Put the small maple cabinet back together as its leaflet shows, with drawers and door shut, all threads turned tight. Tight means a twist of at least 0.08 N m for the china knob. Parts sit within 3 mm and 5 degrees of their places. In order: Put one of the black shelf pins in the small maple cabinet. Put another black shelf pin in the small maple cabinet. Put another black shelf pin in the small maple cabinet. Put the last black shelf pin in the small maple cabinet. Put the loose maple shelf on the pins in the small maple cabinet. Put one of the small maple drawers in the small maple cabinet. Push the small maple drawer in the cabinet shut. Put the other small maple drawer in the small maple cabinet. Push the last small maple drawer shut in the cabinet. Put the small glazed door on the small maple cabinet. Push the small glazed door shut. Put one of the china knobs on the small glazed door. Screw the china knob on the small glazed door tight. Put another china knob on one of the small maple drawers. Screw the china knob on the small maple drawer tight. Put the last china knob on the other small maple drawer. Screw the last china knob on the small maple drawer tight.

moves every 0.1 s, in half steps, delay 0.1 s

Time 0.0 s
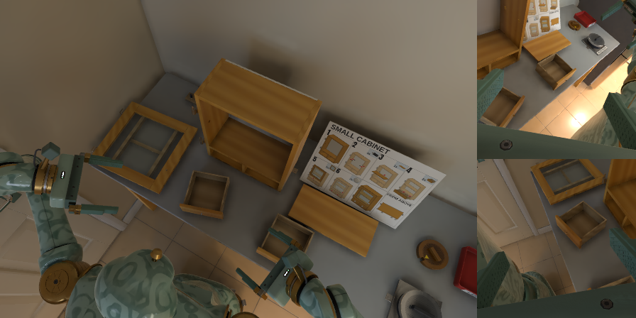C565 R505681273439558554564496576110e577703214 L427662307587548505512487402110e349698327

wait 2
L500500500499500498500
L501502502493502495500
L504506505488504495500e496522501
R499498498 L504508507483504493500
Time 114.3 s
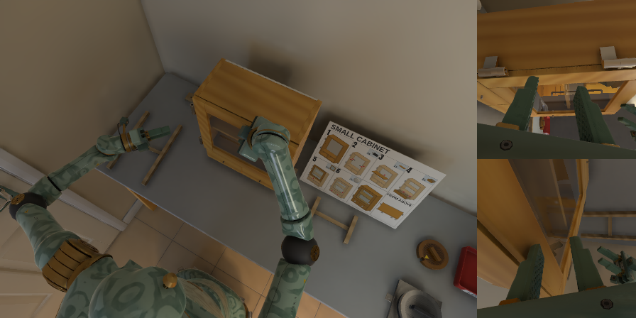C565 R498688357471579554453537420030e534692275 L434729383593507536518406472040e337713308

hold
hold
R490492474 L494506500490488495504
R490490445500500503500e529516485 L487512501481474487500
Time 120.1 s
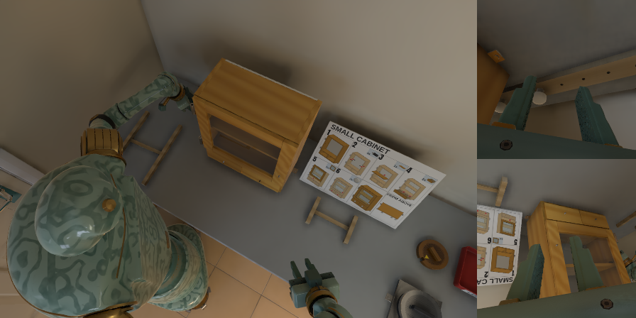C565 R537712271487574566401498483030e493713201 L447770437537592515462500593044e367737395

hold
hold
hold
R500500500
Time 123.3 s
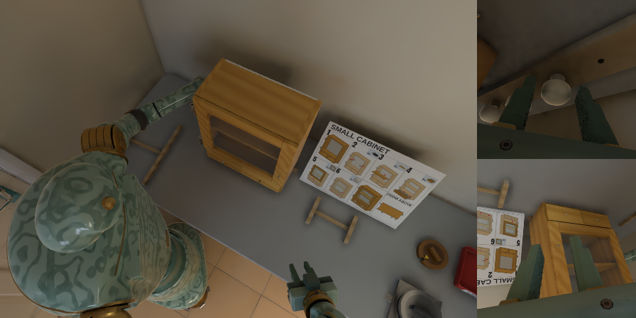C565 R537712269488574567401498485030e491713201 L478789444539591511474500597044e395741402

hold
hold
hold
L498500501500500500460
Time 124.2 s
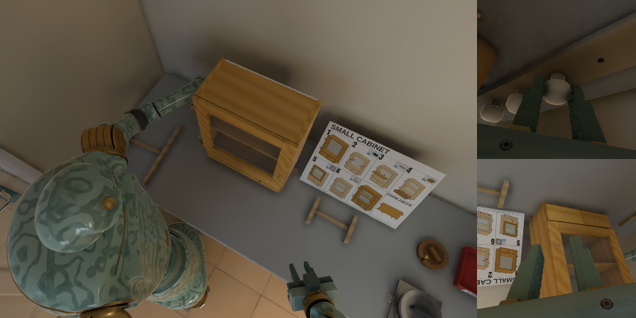C565 R537713269488574567401498485030e491713201 L478788444539591511474500597028e395741402

L500496500
L500490500
L499480498
L497470500
L489468494505502503500e487496503
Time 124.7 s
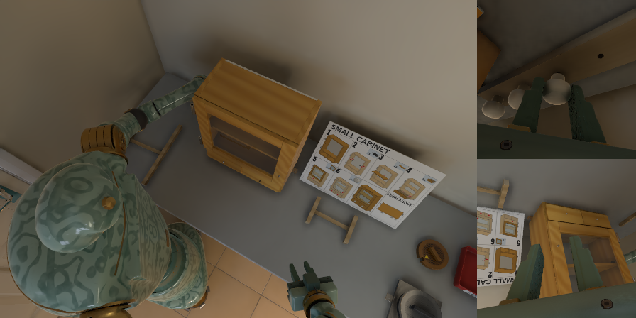C565 R537713269488574567401498485030e491713201 L478786444539591511474500597028e394740403

L471470482517504507500e468498496
L444478466529508512500e437502486
L418488452541512517500e413506473
L403496441552514521500e402508458
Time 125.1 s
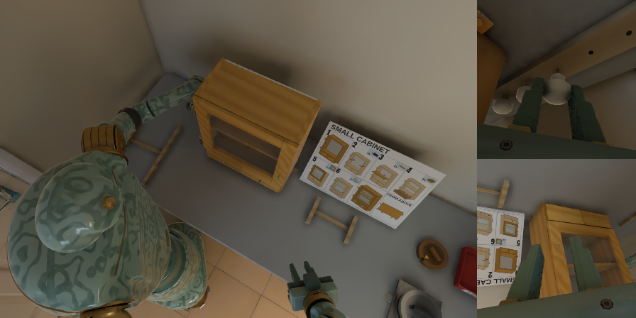C565 R537712269488574567401498485030e491713201 L471780441535591521477487596028e386740402

L402496436555514521500e404504448
L410496430557516522500
L423496421555518521500
L443494407555522518500
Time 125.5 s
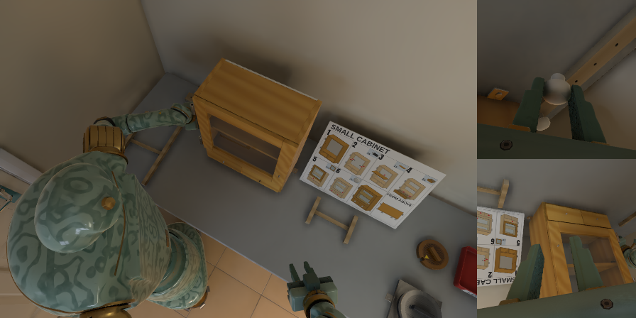C565 R536712269488574567401498485030e491713201 L451778427526581553492447584028e365741391

L468492396553526515500
L491490386550530512500e486514462
L510490383546530510500e507524468
L525488383542530509500e526534466
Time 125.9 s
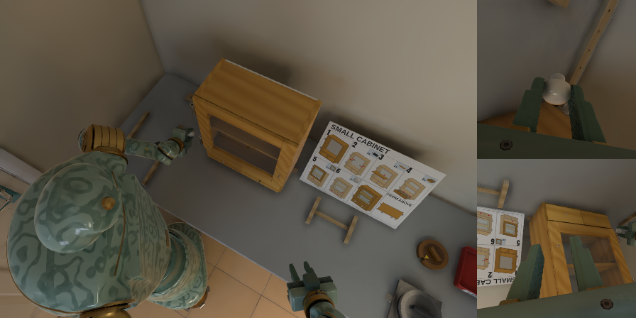C565 R536712269488574567401498485030e491713201 L443775405531558576513419556028e356742381

L542484387538530507500e542542466
L561478394532530507500e559550464
L582470408525526505500e575552467
L595466420520522501500e589548468
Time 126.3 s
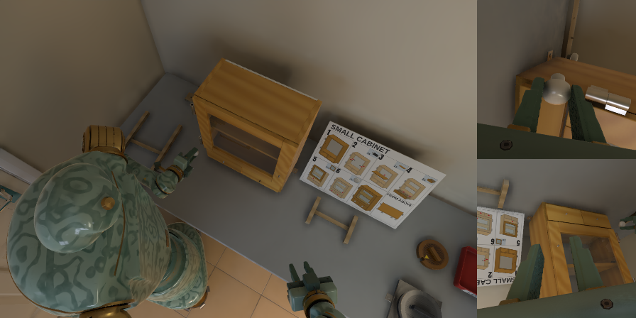C565 R536712269488574567401498485030e491713201 L452771381545537581527408528028e365751373

L600464429513520499500e596540470
L603462432510520499500
L605460432511520501500
L605460432513520499500
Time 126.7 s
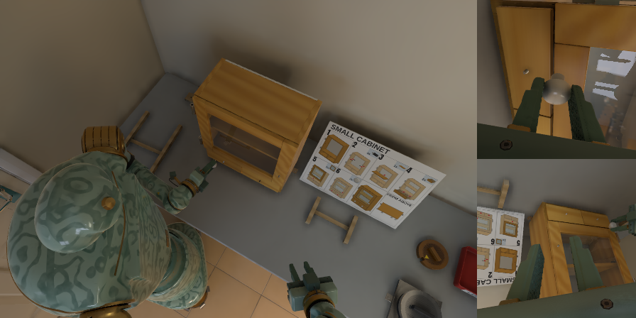C565 R536712269488574567401498485030e491713201 L472764365556529578530406513028e385760365

L604462434511520498500
L604460434510520499500e602498477
L603460432511520501500e604490479
L603462432513520499500
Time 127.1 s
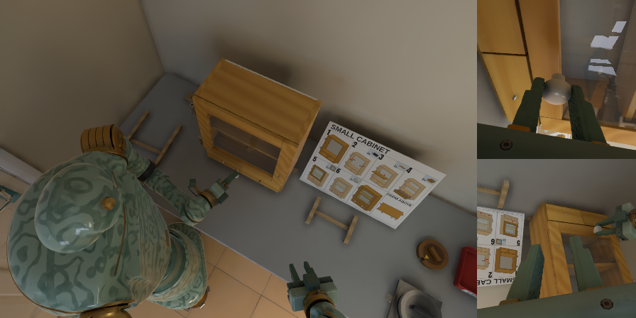C565 R537712269488574567401498485030e491713201 L495755350566522572531405501028e407762358

L598464436510520499500
L592466444508518501500
L583470455508516501500
L564478476507512499500
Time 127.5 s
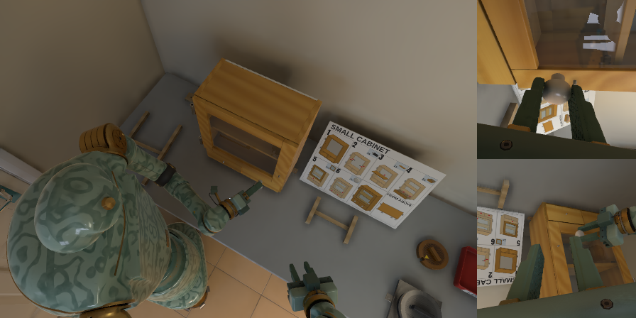C565 R537713269488574567401498485030e491713201 L516747337575517564530405490028e426758352

L547486502504508499500
L527492513
L511496509
hold
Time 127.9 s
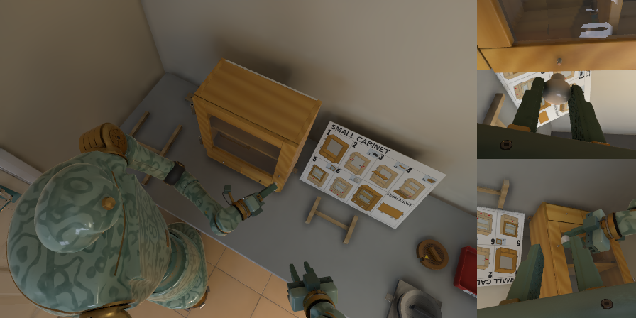C565 R537713269488574567401498485030e491713201 L526744335579514560529405485028e434755353

hold
hold
L505500509
L509502516501498502500
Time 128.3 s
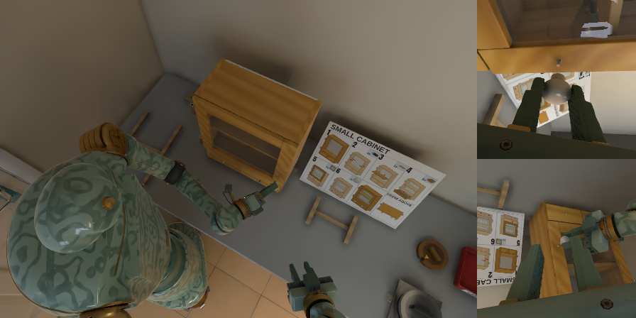C565 R537713269488574567401498485030e491713201 L527744336579514560529405484028e434754353

L509502516
L507500515
L506498513
L505498512
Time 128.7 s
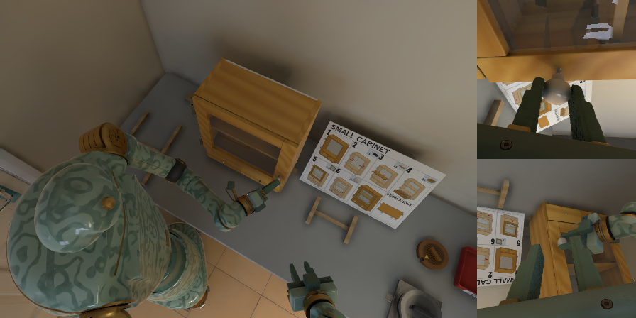C565 R537713269488574567401498485030e491713201 L529744339578514561529406484028e435754355

L505500509
L506500510
hold
hold
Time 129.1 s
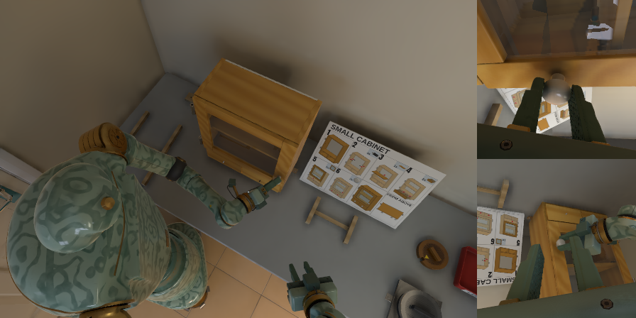C565 R536712269488574567401498485030e491713201 L530744341578514561529406484028e435753356

hold
hold
L504498502528506523509e516490518
L504498502559510547500
L504498502571514555500
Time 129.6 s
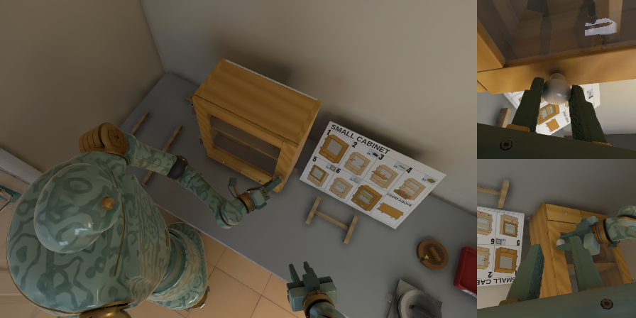C565 R536712269488574567401498485030e491713201 L530744341578515561540413470029e437753358

L504498502574516555500
L503498500574516555500
L501498502573516556500e526474530
L501498502574516558500
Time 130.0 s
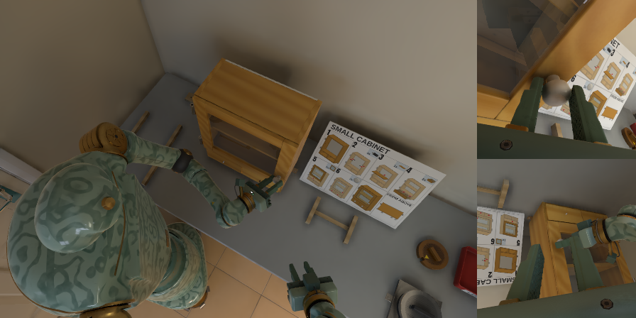C565 R537712269488574567401498485030e491713201 L530744341578515561562463430030e441749363

L501498502573516556500
L500498500573516556500
L500498500573516556500
L500498500571514555500e526468520
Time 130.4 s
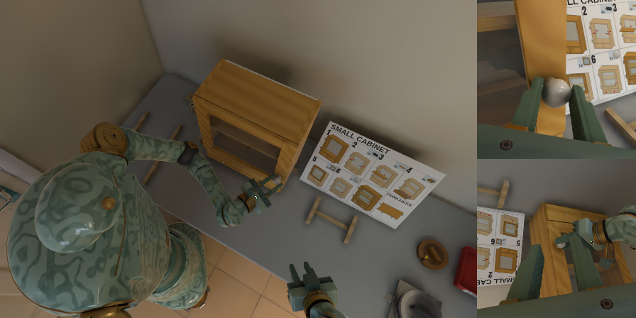C565 R537713269488574567401498485030e491713201 L531744341578515560554532422030e447743368

L500498500567512550500
L500498500543508531500
hold
hold
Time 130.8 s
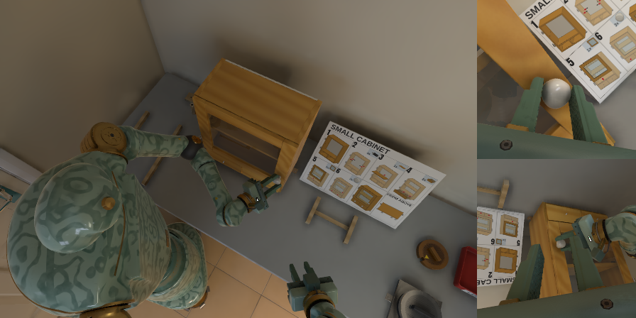C565 R537713269488574567401498485030e491713201 L531745340579515560532573440030e451738371

L498498501
L498498501495498494512
L498498501466492474500
L500498500435488450500
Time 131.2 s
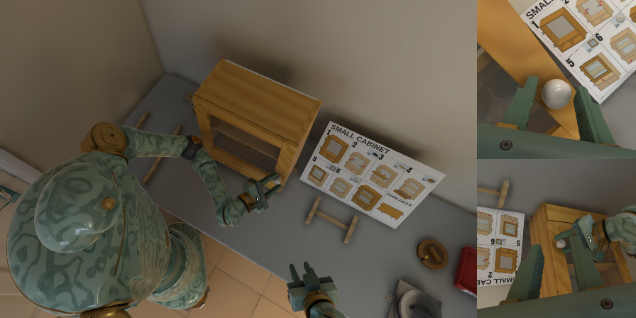C565 R537713269488574567401498485030e491713201 L531744341579514560536568436042e451738371

L499500498422486438500
L497500500419484435500e477528480
L497500500421484436500
L500498500418484436500
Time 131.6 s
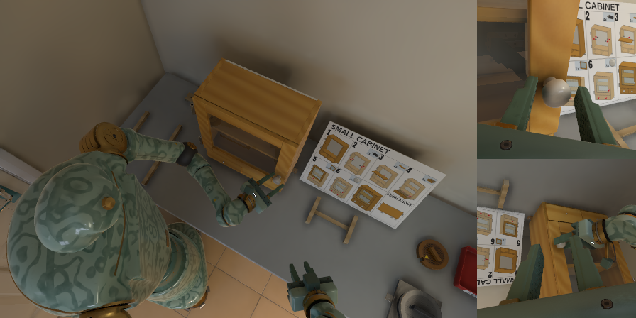C565 R537713269488574567401498485030e491713201 L531744341578514560561500421042e446744367

L500498500418484436500
L499498498421486436500
L497500500422486438500e476520476
L498500501421484436500
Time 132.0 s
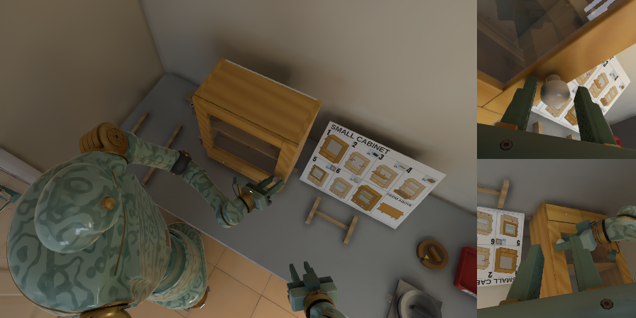C565 R537712269488574567401498485030e491713201 L531744341578515560551430451042e440750361

L498498501421484436500
L499498498421484436500e479516470
L499500498421486436500
L498500501421486436500
